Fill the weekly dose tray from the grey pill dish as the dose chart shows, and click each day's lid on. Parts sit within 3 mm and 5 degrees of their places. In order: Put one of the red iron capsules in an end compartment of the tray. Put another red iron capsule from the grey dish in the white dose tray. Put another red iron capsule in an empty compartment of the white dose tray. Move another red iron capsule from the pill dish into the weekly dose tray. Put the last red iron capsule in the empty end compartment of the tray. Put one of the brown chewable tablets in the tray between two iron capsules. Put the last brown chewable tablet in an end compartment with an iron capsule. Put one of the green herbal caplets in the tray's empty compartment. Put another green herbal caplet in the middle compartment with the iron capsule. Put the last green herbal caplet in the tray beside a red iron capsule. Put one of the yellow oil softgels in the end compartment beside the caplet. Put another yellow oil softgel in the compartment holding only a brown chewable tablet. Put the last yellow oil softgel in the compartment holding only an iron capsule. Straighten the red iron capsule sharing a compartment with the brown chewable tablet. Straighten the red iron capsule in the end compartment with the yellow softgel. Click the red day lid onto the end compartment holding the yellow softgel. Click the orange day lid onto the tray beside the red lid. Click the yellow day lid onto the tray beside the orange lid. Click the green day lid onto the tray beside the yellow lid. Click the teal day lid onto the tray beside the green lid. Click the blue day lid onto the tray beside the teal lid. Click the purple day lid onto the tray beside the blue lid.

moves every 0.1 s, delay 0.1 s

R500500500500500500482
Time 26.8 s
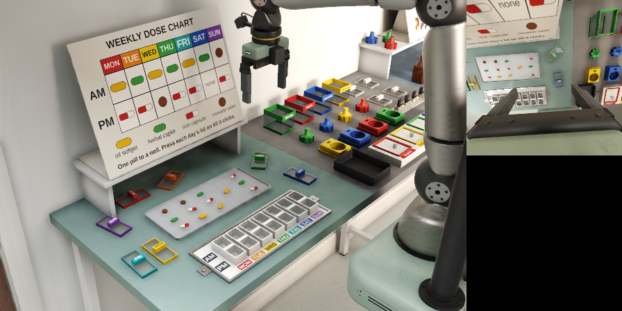C531 R514635543500600500572500569110e593569501

R494506498501504501500
R486515494502511501467
R477528491503521502500
R471539490505533503482
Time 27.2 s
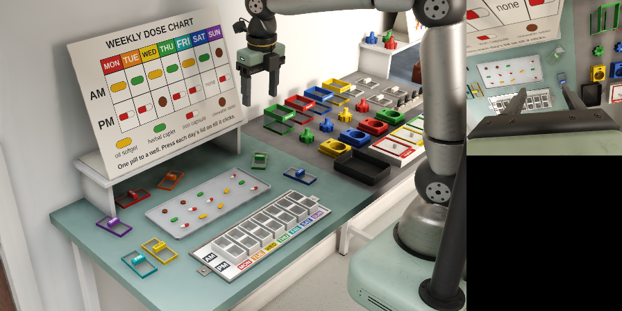C531 R508641541498600503583500556073e590570501

R471546490507540503500
R474547492508541503482
R479549496509541502500
R483552499509542500482
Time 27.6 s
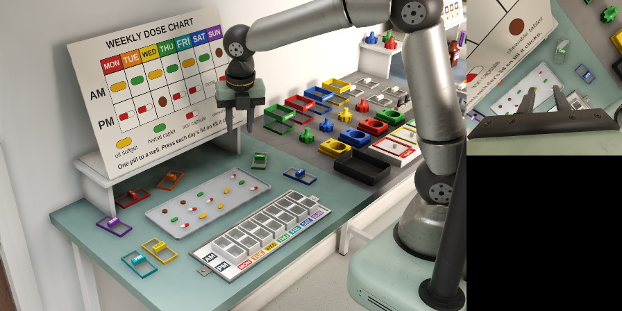C531 R498659538500599514600499506037e581572503

R489551502507537499500
R496544505505528499500
R501533505504518500500
R502521504
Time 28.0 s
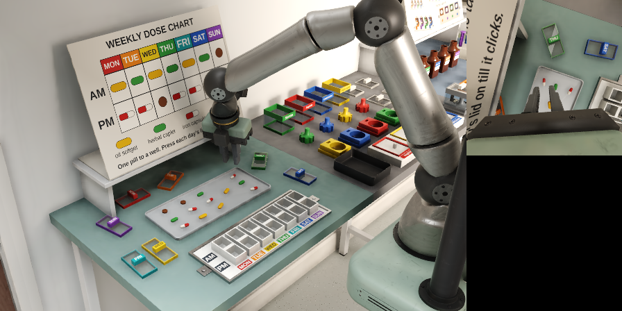C531 R494680540511597521591499458019e565579504

R501510502
R501504502
hold
R500500500
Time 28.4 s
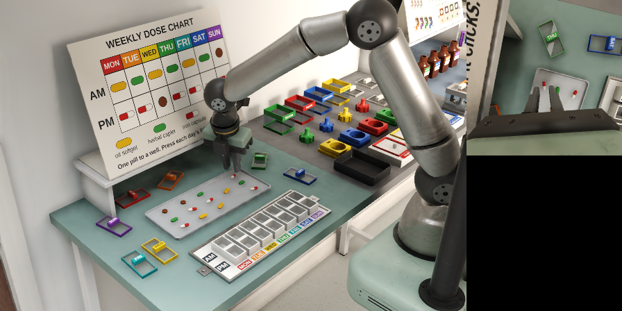C531 R494684540511597522589500455019e562580504

hold
R501502500493500505500
R503505502483500515500
R503507504483500516500
R500510502
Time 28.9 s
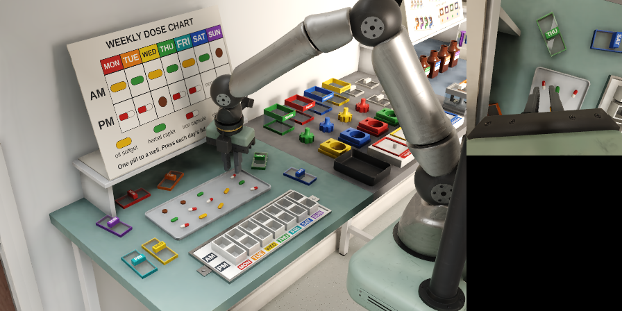C531 R495686541498600507589505454019e568578509

R498512500
R499510500
R500507500
R500504500500500500488
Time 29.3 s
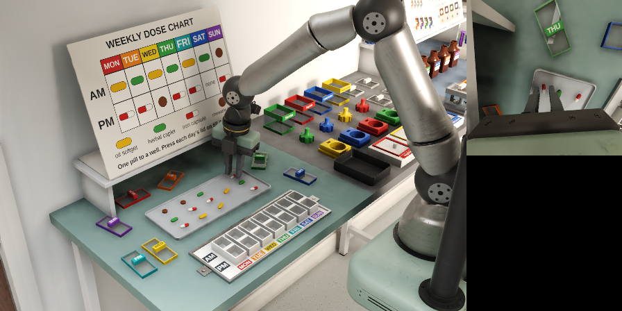C531 R495690541494600503589507454019e566579511

R500501500
hold
hold
hold
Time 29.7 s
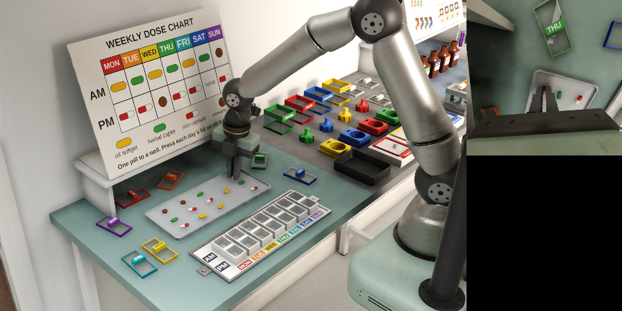C531 R495691541494600503589507454007e566579511

hold
R500493500
R502485499
R511479492500502500500
R521478483499504499500
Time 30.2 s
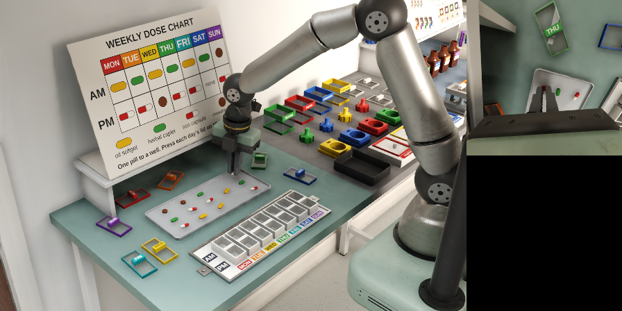C531 R497686540494600503588507453007e570577509

R534480472499507498500
R543485465499510498500
R549489461499511498500
R550494461498511498500
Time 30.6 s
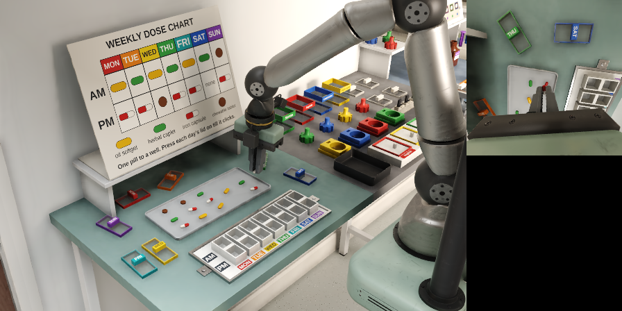C531 R514678525496600503581504442007e588570499

R550498460498511498500
R548502461498511497500
R540508467498508498500
R530514476499506499500
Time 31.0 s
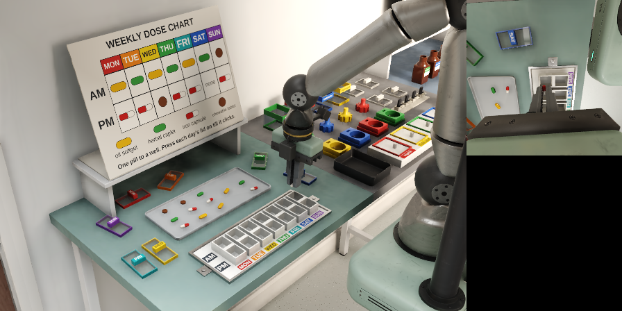C531 R534679509499600500572501430007e606568493

R517515486
R505513496
R500508500499500499500
R500503500
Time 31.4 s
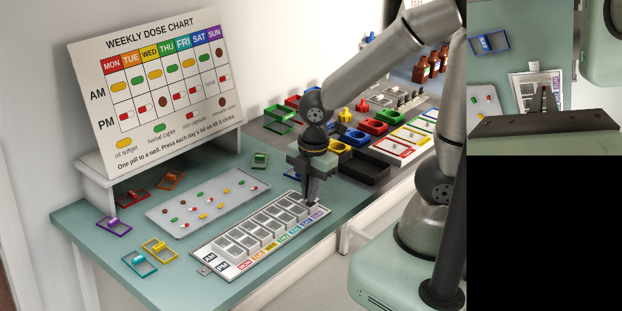C531 R538685506500600500570500428007e606568492

hold
hold
R500502500
R500504500
R500507500
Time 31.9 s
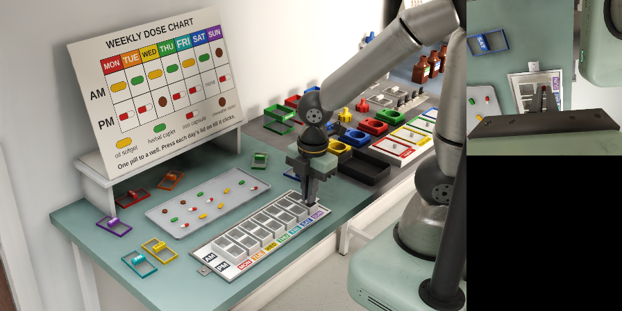C531 R538685506500600500570500428007e605568493

R500509500
R500510500
R499509501
R500505501
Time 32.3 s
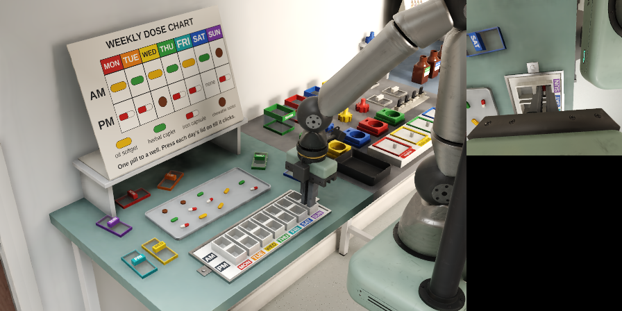C531 R538689506500600500570500428007e603568493

R500502500
hold
hold
R500500500500500500505
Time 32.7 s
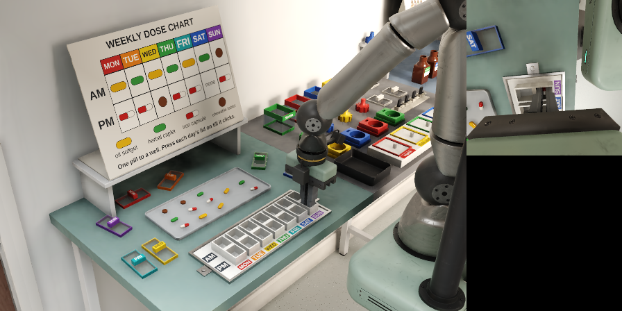C531 R538690506500600500570500428007e601568494

hold
hold
hold
R500500500500500500497
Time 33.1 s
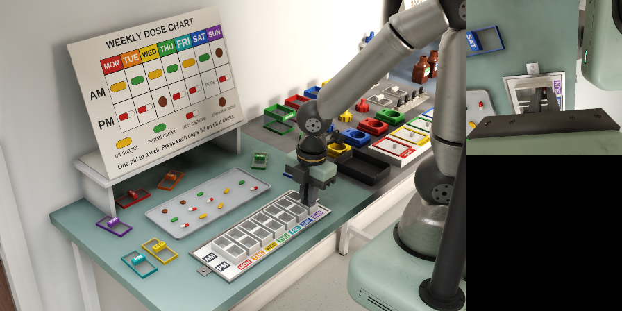C531 R538690506500600500570500428010e601568494

hold
hold
R500500500
hold
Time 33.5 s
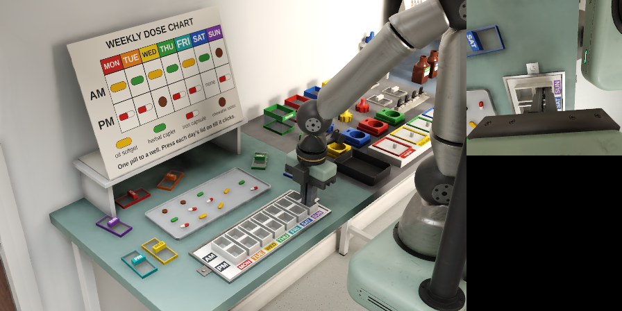C531 R538690506500600500570500428004e601568494

hold
R500487500
R498474501
R491471507500502500500
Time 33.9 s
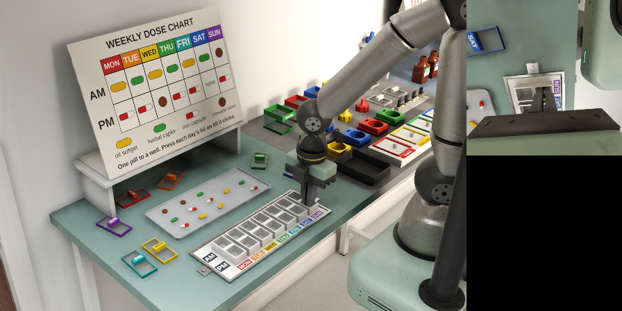C531 R538686506500600500570500428004e606568492

R480477514500506500515
R468483523500509500500
R458489530500512500500
R453496533500513500500
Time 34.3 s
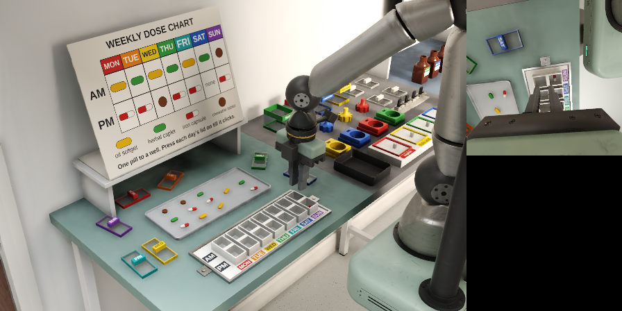C531 R530677512500600500564500423019e603568494

R455502532500513500500
R463510526500510500500
R473517519501507500500
R486517510
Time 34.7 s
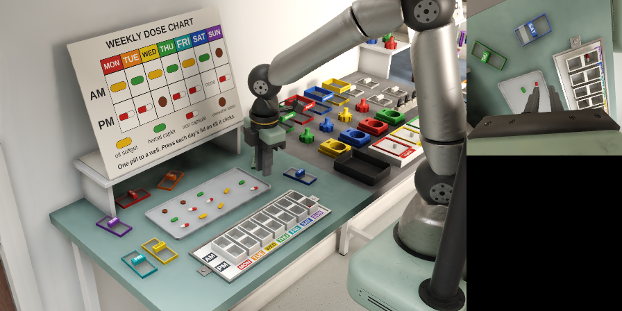C531 R510679526501600499548499412019e580572502

R496514503500501501500
R500507500
R500502499
R500500499
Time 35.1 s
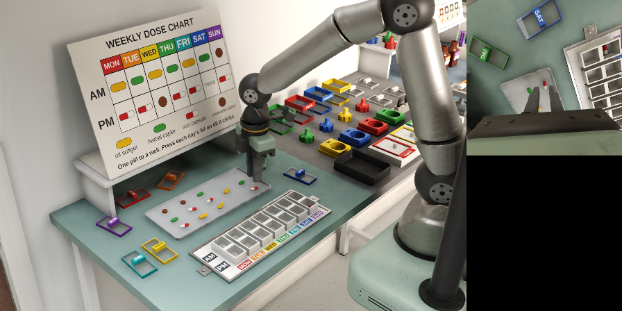C531 R508684528500600500546500411019e578573504

hold
R500502500500499500500
R500510499500495500500
R500518497500492500500
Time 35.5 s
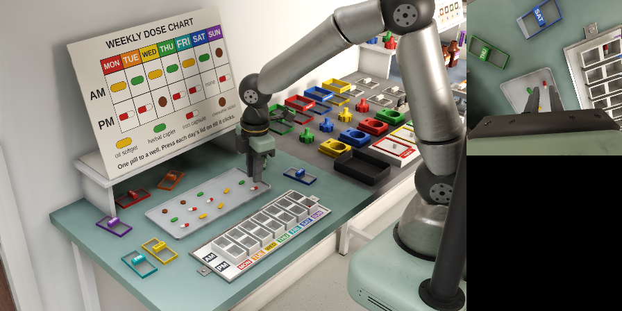C531 R508684528500600500546500411019e578573504

R500517498500494500500
R500511500
R500506500
R500503500
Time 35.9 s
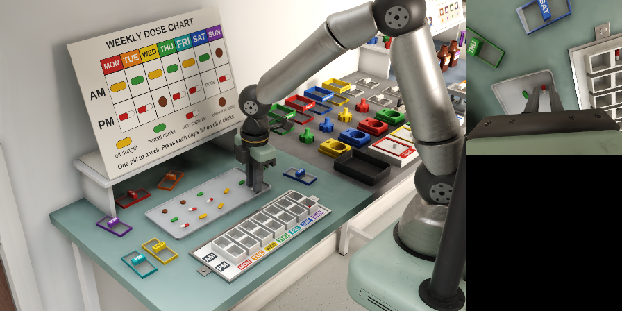C531 R508691527500600500553500415019e574575505

hold
hold
R500500500500500500488
hold
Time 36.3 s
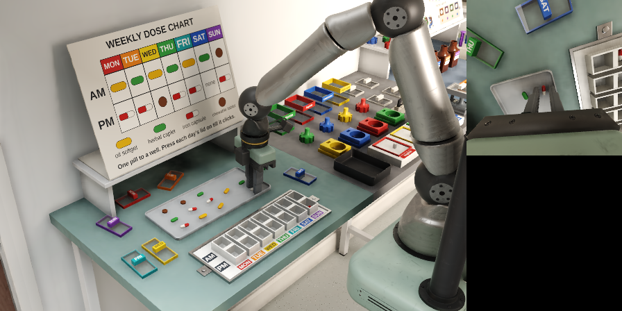C531 R508691527500600500553500415019e574575505

hold
hold
hold
hold
R500493500
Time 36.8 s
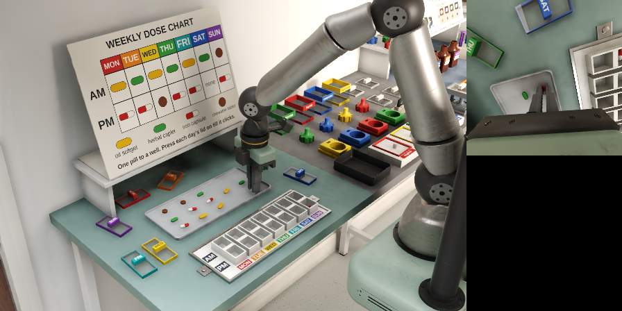C531 R508691527500600500553500415007e574575505

R501485498500499500500
R505478490500498500500
R510475479500496500500
R517478464500494500500
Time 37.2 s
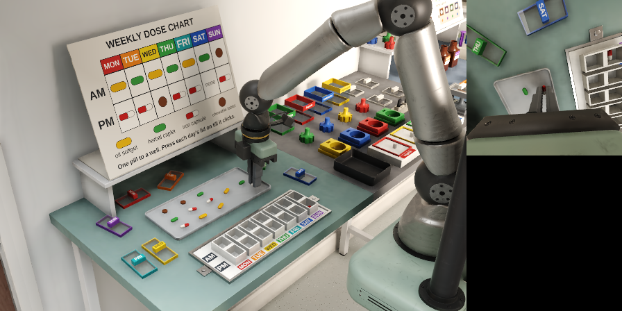C531 R509684524500600500555500417007e581572502

R523484452500492500500
R525491447500491500500
R525498448500491499500
R521507456500493499500
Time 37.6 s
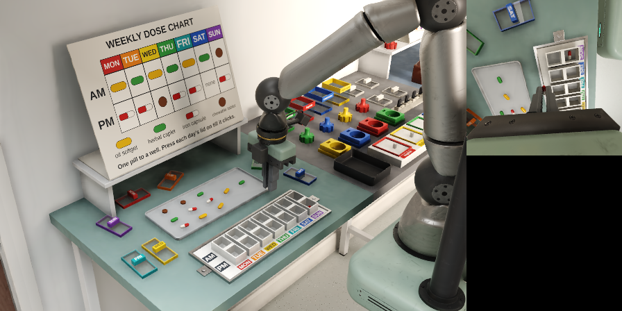C531 R517678506499600500564501423007e592569496

R515514468500495500500
R508515483
R502513494
R500508500
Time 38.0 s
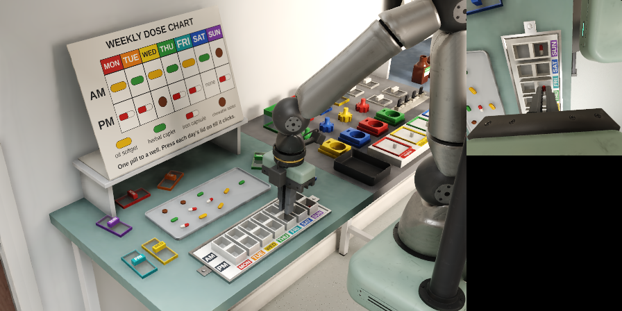C531 R524684491500600501570501428007e595569493

hold
hold
hold
R499501501
R499503501
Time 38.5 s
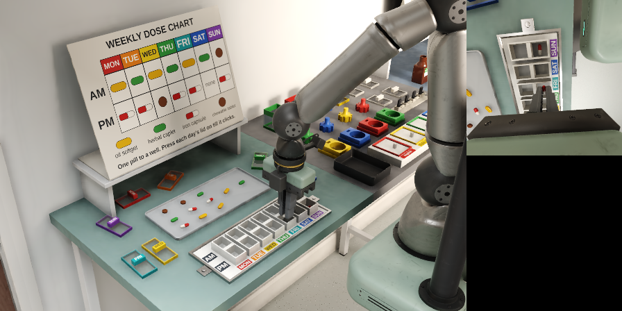C531 R524685492500600500569500428007e594569493

R499506501
R500509500
R500510500
R500510500
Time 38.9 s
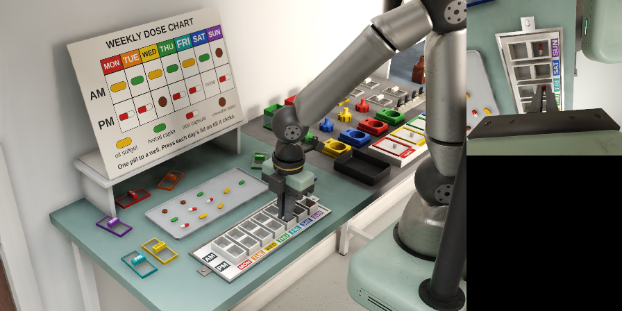C531 R524687492500600500569500428007e592569494

R499506501
hold
hold
hold
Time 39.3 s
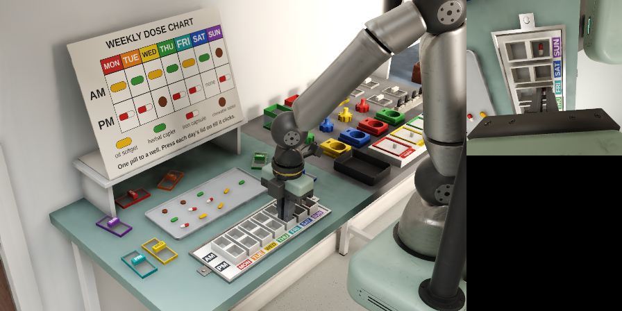C531 R524690492500600500569500428007e590569494

R500500500500500500505
hold
hold
hold
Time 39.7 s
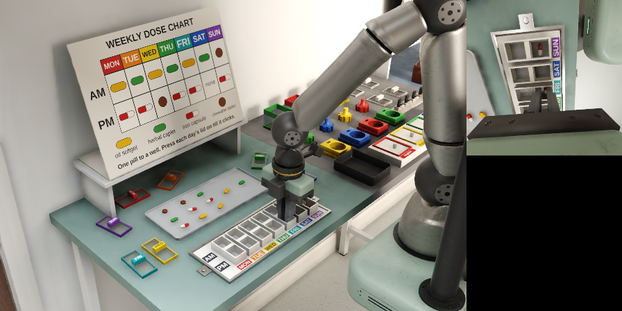C531 R524690492500600500570500428010e590569494

hold
hold
R499500501500500500497
hold
hold
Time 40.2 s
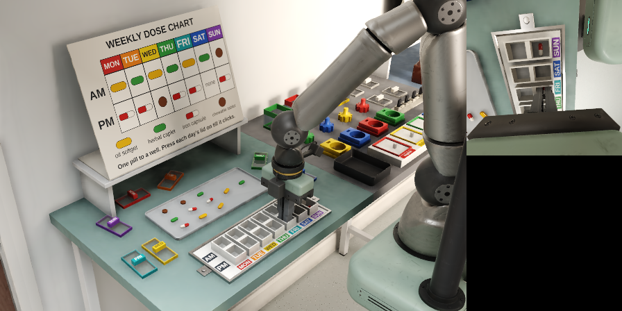C531 R524690492500600500570500428004e590569494

hold
hold
hold
R500487500
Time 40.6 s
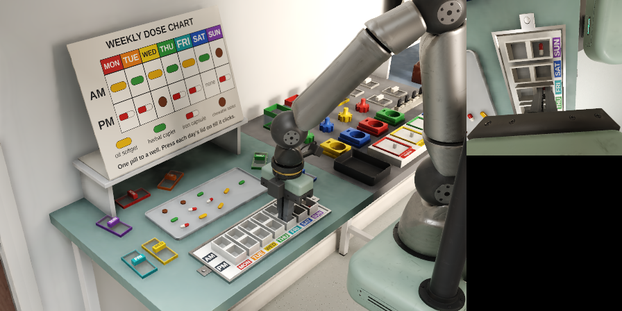C531 R524690492500600500570500428004e590569494

R499474501
R490472505500498500500
R478478511500497500515
R465485518500496500500
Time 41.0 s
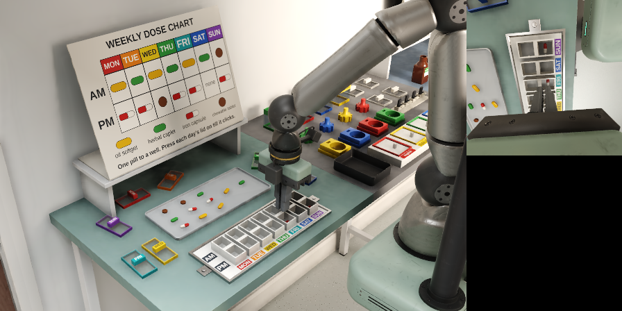C531 R519679495500600500571500430008e593569494

R457489523500495500500
R452494526500494500500
R451497526500493500500
R451501526500494500500
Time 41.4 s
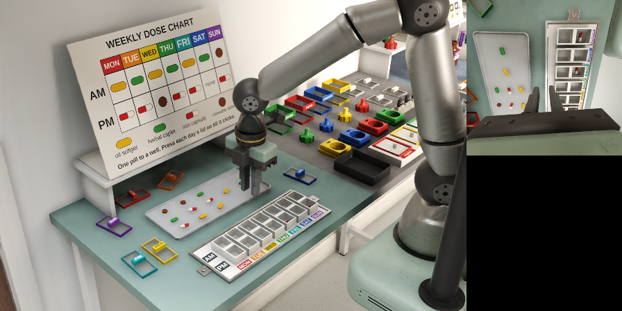C531 R499676505500600500577500436019e577573499

R453506524500495500500
R461511520500495501500
R471515515500496501500
R485515508
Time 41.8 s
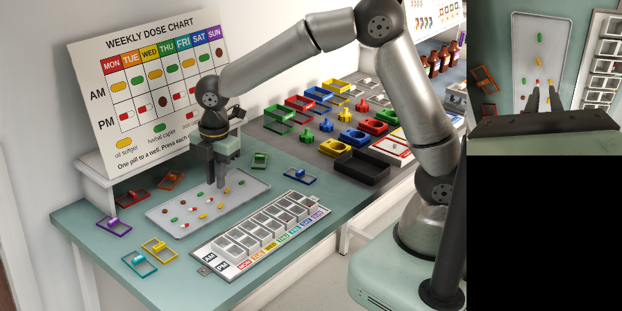C531 R482680515500600500582499442019e562581504

R496513502
R500507500
hold
hold
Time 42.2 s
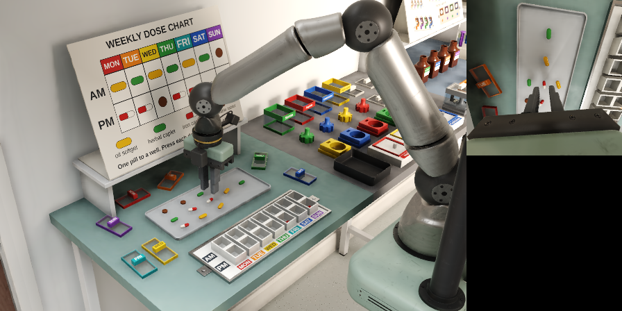C531 R481684515500600500582500442019e559582505

hold
R500510499500501500500
R499519499500502500500
R499518499
R500511500
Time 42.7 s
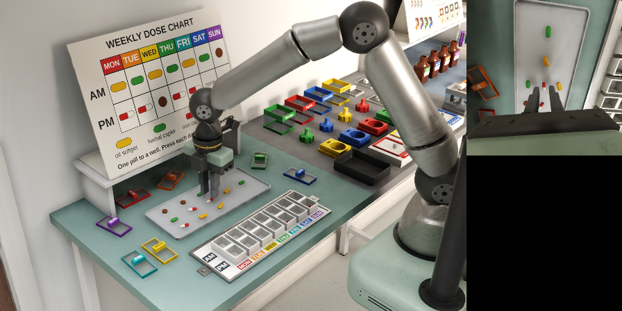C531 R480688515500600500581500441019e558583505

R500506500
R500503500
hold
R500500501500500500488
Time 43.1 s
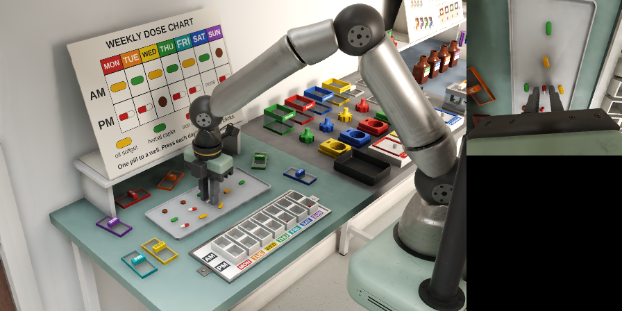C531 R480691515500600500581500441019e556584505

hold
R500500500
hold
hold
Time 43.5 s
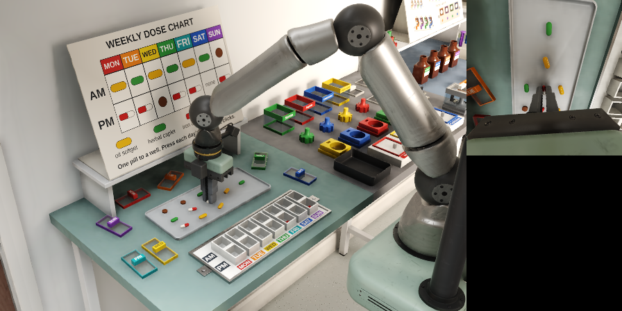C531 R480691515500600500581500441007e556584506

hold
R500493500
R501485499
R508479494500501500500
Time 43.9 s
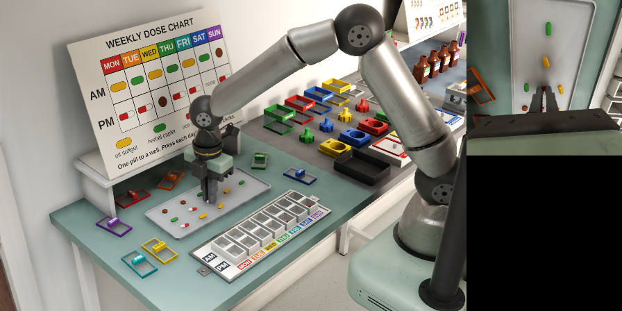C531 R480689515500600500581500441007e558583505

R517478486500502500500
R528480477500504500500
R537485470500505500500
R541489467500506500500
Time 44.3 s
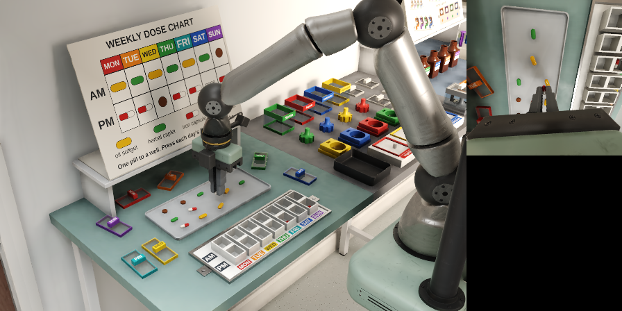C531 R490680507500600500578500437007e570576500

R542493466500506499500
R542498466500506499500
R541502466500505499500
R534508472500504500500
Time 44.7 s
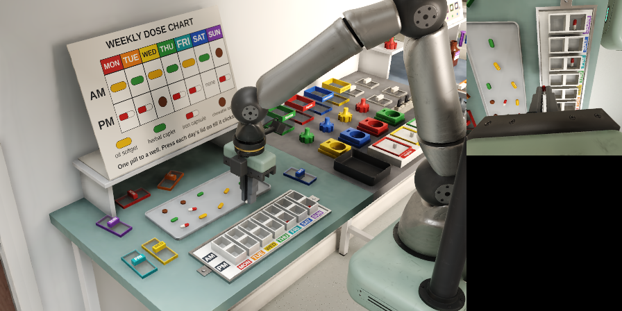C531 R508678492500600500572500431007e586570494

R524513480500503500500
R513515490
R504513496
R500508500
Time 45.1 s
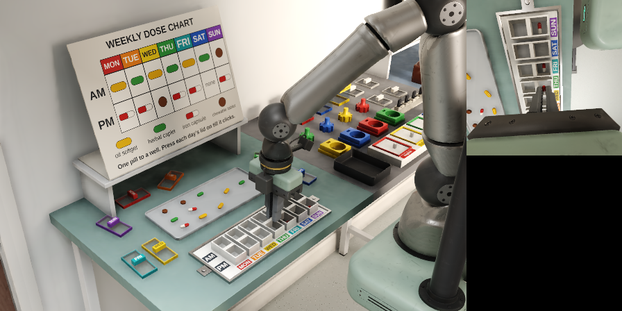C531 R517684485500600500570500428007e588570493

hold
hold
hold
R499501500
R499503500
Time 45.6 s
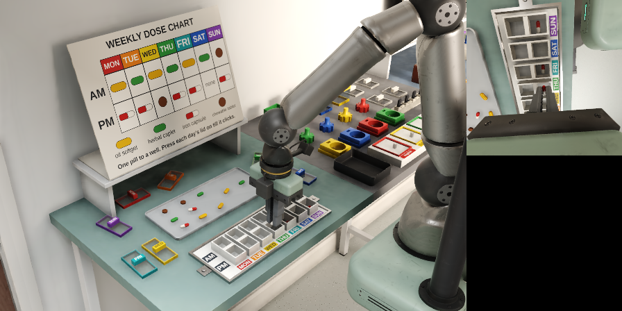C531 R517685485500600500570500428007e587570493

R500506500
R501509500
R500510500
R499510501
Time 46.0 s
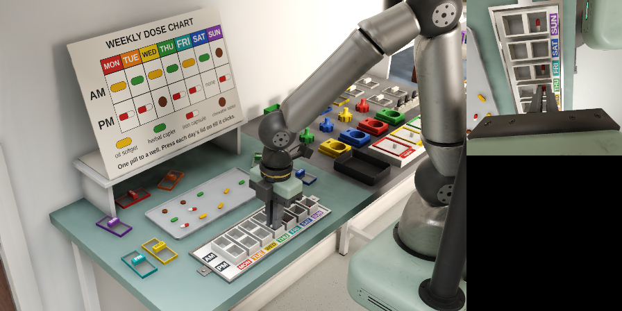C531 R517688485500600500570500428007e585571493

hold
hold
R500500500
hold
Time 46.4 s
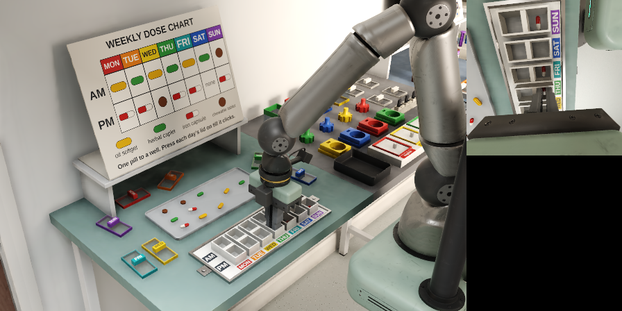C531 R517690485500600500570500428007e584571493

R500500500500500500505
hold
hold
hold
hold
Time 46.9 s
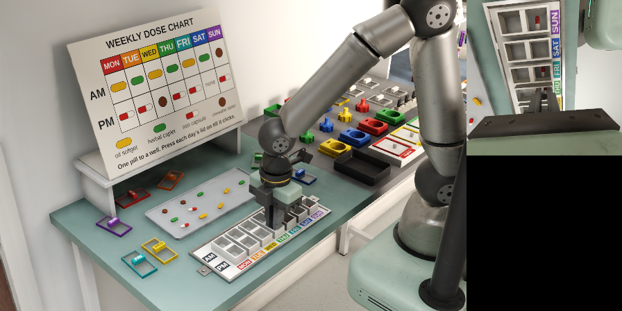C531 R517690485500600500570500428010e584571493

hold
R499500501500500500497
hold
hold
hold
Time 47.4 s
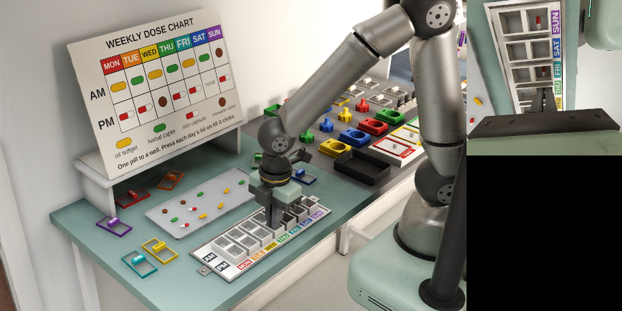C531 R517690485500600500570500428004e583571493

hold
hold
R500487500
R498474500500501500500
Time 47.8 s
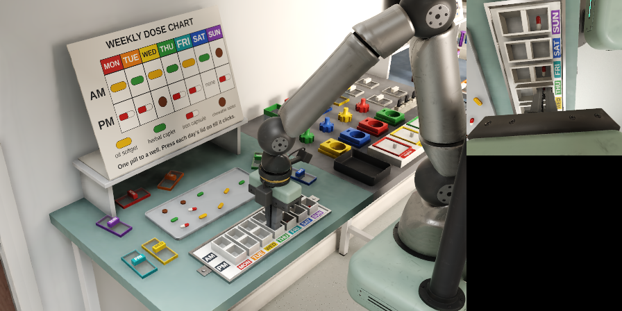C531 R517690485500600500570500428004e585571493

R489472504500503500500
R477478510500506500515
R463485517500510500500
R453489522500513500500
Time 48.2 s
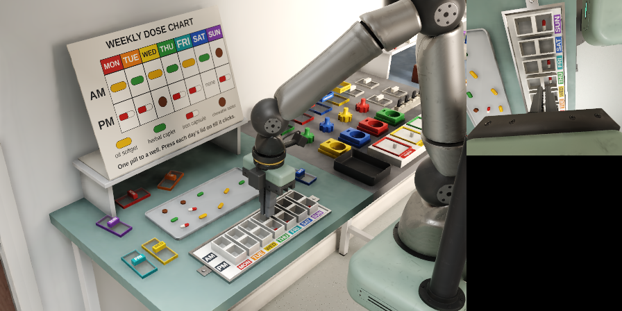C531 R512679487500600500566500425005e586570493

R448494524500514500500
R448497523500515500500
R448501523500515500500
R450506523500514500500
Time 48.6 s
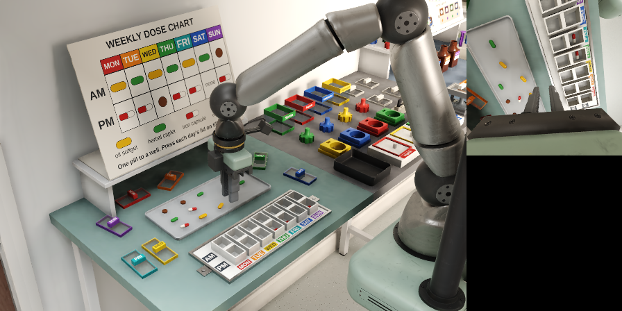C531 R487676499501600500546500411019e565578497

R459511519500511501500
R469515514500508501500
R484516508
R495514502
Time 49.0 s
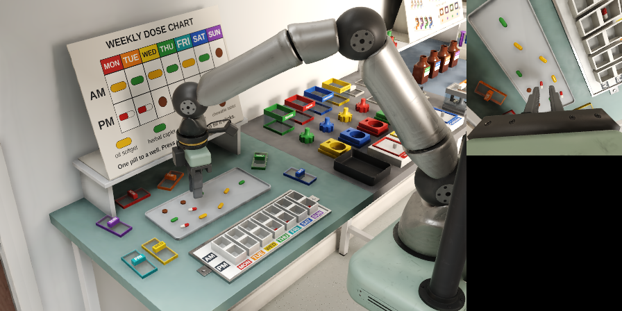C531 R471681506501600499532499405019e552586500

R500507500
hold
R501500500
hold
